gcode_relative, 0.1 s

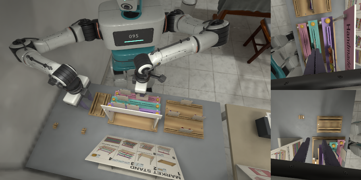R 420 -270 1072, -1 -1 -100, -90 43 0, 40. L 395 12 1052, 0 1 -100, 96 -30 0, 1. Base. Camera 723 -49 1730, -47 4 -88, 12 99 -2

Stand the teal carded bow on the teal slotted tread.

T2 G91 G1 X-3.5 Y-10.5 Z-9.2 A0.0 B0.0 C0.0 S0.0
